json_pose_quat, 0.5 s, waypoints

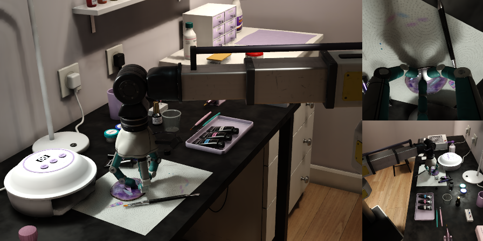R 254 661 8, 0 0 -100, -57 82 0, 20, tips 0 -18 133, 16 9 132, -15 9 132. Camera -728 805 604, 89 -22 -41, -26 -96 -4
{"arm": {"position": [0.254, 0.661, 0.008], "rotation": [0.001, 0.299, -0.954, -0.001], "gripper": 0.020, "thumb": [0.000, -0.018, 0.133], "index": [0.016, 0.009, 0.132], "middle": [-0.015, 0.009, 0.132]}}

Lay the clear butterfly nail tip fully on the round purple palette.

{"arm": {"position": [0.254, 0.661, 0.031], "index": [0.016, 0.009, 0.133]}}
